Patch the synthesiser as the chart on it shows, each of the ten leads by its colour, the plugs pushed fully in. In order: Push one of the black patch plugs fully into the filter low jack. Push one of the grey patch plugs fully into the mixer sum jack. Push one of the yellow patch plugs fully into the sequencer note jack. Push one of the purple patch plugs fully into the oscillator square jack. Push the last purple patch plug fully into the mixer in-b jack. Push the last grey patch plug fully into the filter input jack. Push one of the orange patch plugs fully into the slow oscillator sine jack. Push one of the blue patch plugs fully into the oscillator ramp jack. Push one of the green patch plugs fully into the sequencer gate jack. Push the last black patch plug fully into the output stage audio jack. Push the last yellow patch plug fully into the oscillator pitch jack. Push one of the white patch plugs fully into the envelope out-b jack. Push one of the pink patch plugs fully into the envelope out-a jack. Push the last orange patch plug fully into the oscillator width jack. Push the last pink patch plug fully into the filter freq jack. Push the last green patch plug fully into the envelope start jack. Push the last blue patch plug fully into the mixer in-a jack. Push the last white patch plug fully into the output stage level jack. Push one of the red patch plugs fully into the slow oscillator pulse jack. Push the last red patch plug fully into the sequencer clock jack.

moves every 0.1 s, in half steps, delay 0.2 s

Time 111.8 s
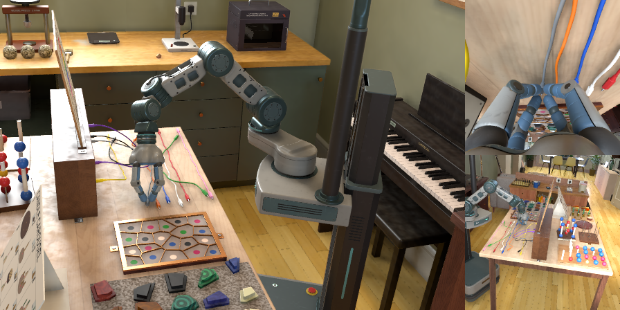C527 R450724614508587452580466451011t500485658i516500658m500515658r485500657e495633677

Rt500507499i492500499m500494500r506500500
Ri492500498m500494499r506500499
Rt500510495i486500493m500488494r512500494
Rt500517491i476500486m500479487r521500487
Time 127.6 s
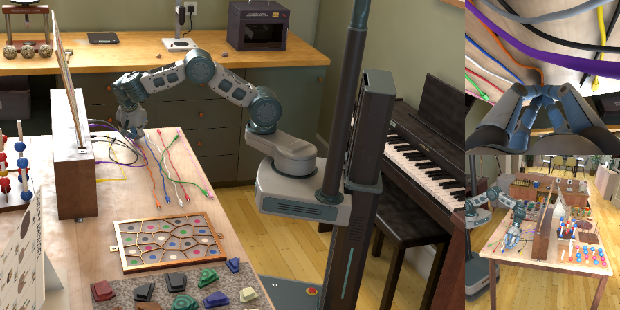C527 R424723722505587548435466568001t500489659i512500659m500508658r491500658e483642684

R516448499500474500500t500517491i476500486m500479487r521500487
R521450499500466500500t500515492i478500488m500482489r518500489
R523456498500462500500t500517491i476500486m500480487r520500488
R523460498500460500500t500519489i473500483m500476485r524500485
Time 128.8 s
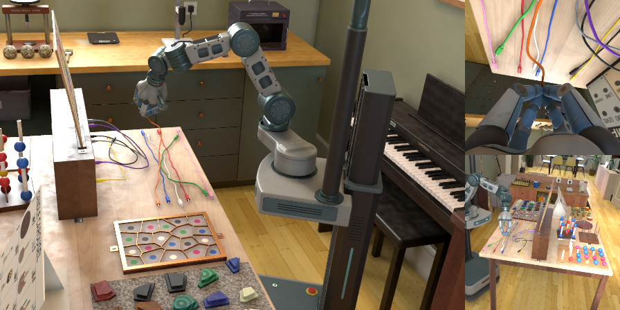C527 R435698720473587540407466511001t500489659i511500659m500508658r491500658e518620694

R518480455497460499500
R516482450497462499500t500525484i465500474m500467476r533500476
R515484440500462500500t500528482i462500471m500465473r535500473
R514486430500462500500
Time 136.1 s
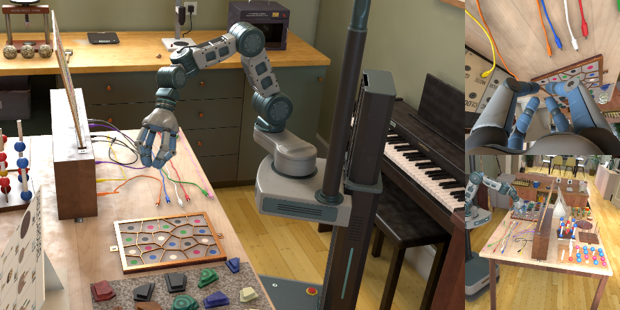C527 R454696616487582445556460427022t500479657i521500657m500521657r479500657e519619687

R525532517506460500500
R526536514506462500500e473522497
R525538510506464500500e475522494
R522536501504470501500e480518490
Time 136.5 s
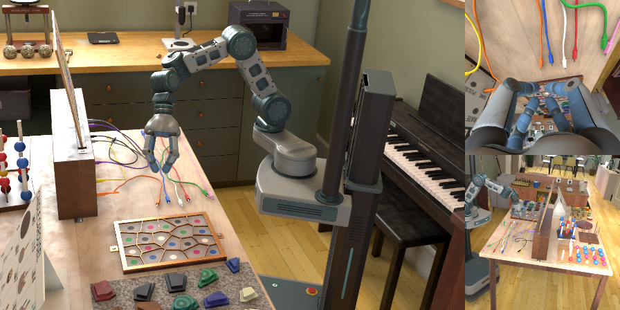C527 R460703620503585447574463445022t500479657i521500657m500521657r479500657e512622686

R516532492503480501500
R511522490502490499500
R506512492
R502506493
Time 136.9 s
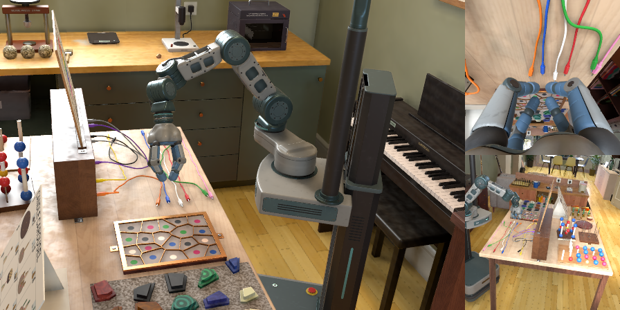C527 R465710620514586452585465461022t500479657i521500657m500521657r479500657e508626685

hold
hold
R500502500
hold
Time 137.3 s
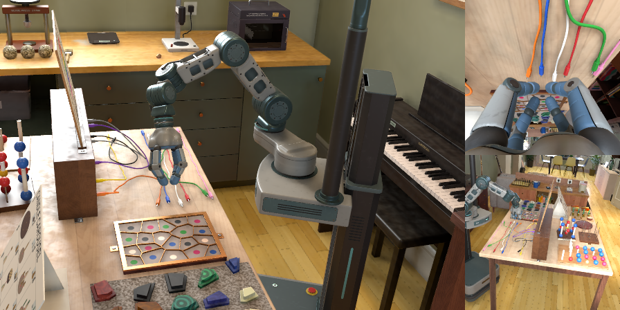C527 R465712619515587452585465462022t500479657i521500657m500521657r479500657e507626684

hold
hold
R498516501
R497534503503498501500
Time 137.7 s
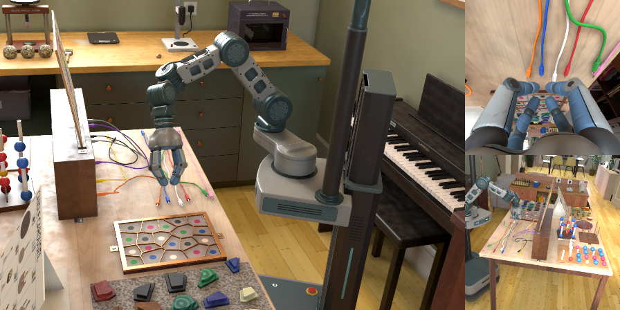C527 R465712619515587452585465462022t500479657i521500657m500521657r479500657e507626684

R497548503
R497550503
R497538503
R498520501
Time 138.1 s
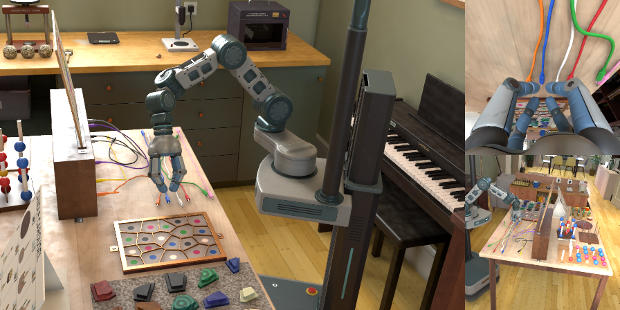C527 R465720619515587453586465462022t500479657i521500657m500521657r479500657e505628682

R500508500501500502500
R500506500
hold
hold
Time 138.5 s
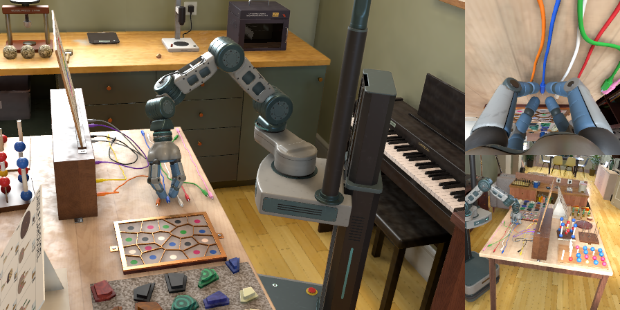C527 R464724620514587453586466462022t500479657i521500657m500521657r479500657e504630682

hold
Rt500502500i498500500m500498500r502500500
Rt500505500i495500500m500495500r504500500
hold
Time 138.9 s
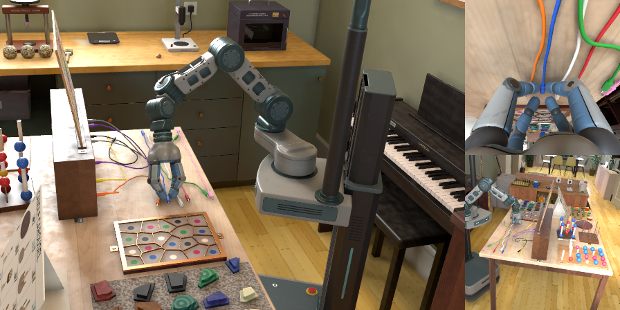C527 R464725620514587453586466462022t500480657i521500657m500521657r479500657e504630682

R502498499t500505500i495500500m500495500r504500500
Rt500505500i495500500m500495500r504500500
Rt500505500i495500500m500495500r504500500
Rt500505500i499500499m500495500r504500500
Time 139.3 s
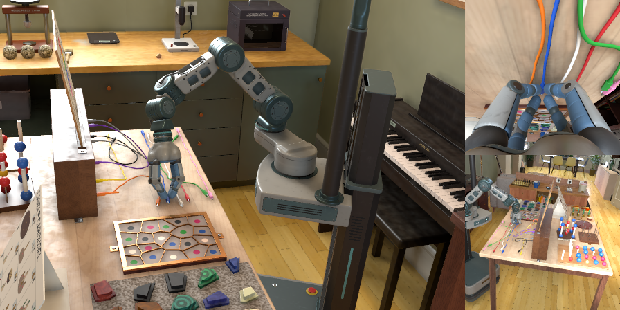C527 R465724620514587453586466462011t500485658i516500658m500516657r483500657e504630682

Rt500506499i500500499m500495500r504500500
Rt500507499m500495500r505500500
Rm500495500r505500500
Rm500495499r506500499
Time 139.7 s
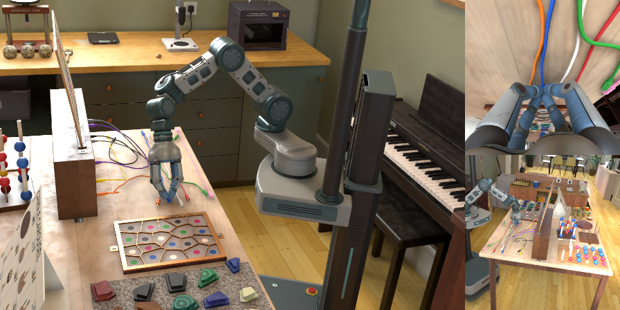C527 R465724620514587453586466462002t500489659i517500658m500511658r487500658e504630682

Rt500505498i496500498m500496498r504500498
Rt500509495i490500495m500490494r510500494
hold
Ri490500496m500490495r511500495
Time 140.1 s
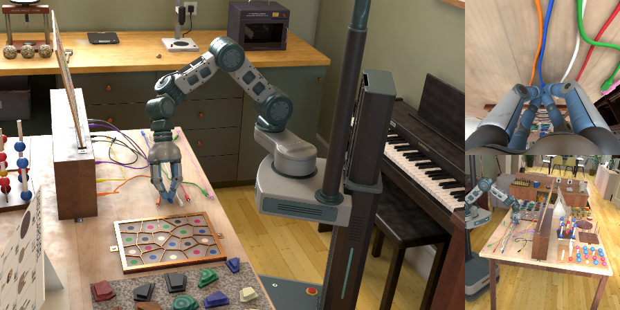C527 R465724620514587453586466462000t500490659i517500658m500509659r488500659e504630682

Rr510500495
hold
Rt500509496m500490495
Rt500510495i490500495m500489494r512500494
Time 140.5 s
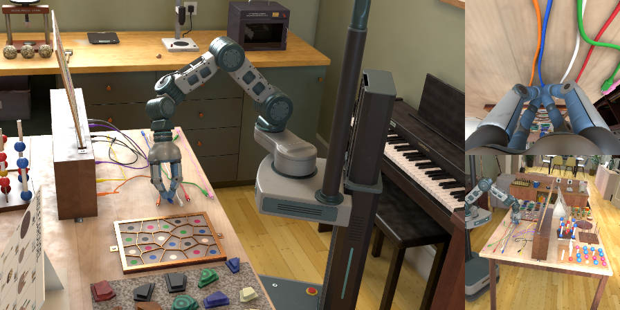C527 R465724620514587453586466462000t500491659i515500658m500508658r488500658e504630682

Rt500509495
Rt500504498i495500498m500495498r505500498
Rt500499500i501500500m500501500r499500500
R500498500t500497500i503500500m500503500r497500500
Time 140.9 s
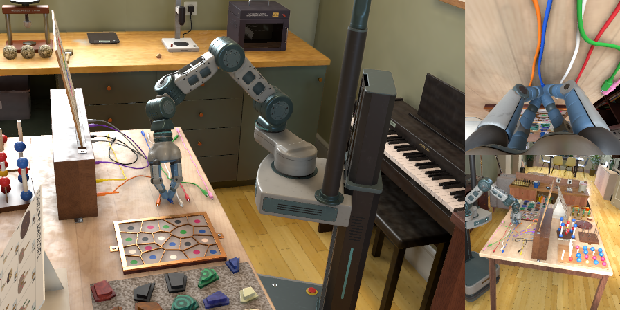C527 R465724620514587453586466462000t500491659i515500658m500508658r488500658e504630682

Rt500496500i505500500m500504500r496500500
Rt500494499i505500499m500505499r498500499
Rt500496499i502500500r500500499
Rt500499499i497500500m500502499
